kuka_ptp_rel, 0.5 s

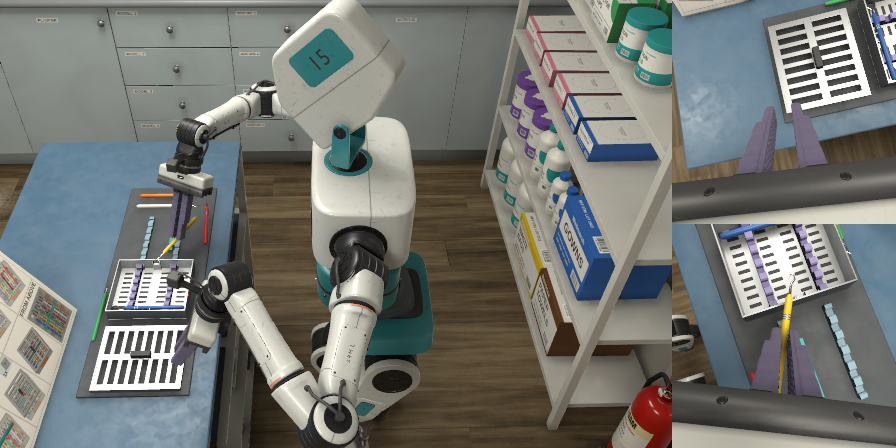R joints 73 44 -67 109 -97 77 -2, 485 -86 79, 20 42 -89, 90 -44 0, 9. L joints 43 79 -20 137 -100 93 47, 404 321 149, 47 -3 -88, -6 -100 0, 20. Torso joints 355. Base. Camera 114 1128 1299, -1 -72 -70, -100 0 2

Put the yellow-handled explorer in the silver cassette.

R: PTP_REL {A1 4.30, A2 -26.75, A3 -8.05, A4 -7.69, A5 -25.03, A6 12.51, A7 56.26}
R: GRIP(0.0)
